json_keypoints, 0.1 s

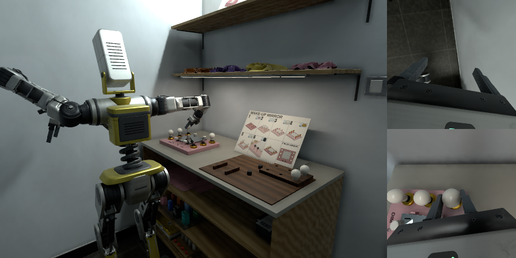R 402 -646 103, 65 21 -73, 30 -95 0, 40. L 393 286 169, 12 32 -94, 94 -34 0, 110. Base. Camera -1069 354 493, 79 -57 -22, -58 -81 -1
{"right": {"points": [324.6, -671.0, 190.6, 393.4, -617.7, 102.7, 411.4, -674.9, 102.6]}, "left": {"points": [378.4, 247.1, 281.3, 453.6, 263.5, 168.6, 331.4, 308.0, 168.5]}, "base": [0.0, 0.0, 0.000]}

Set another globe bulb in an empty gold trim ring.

{"right": {"points": [324.0, -671.6, 182.6, 393.4, -620.3, 94.6, 410.2, -673.8, 94.6]}}
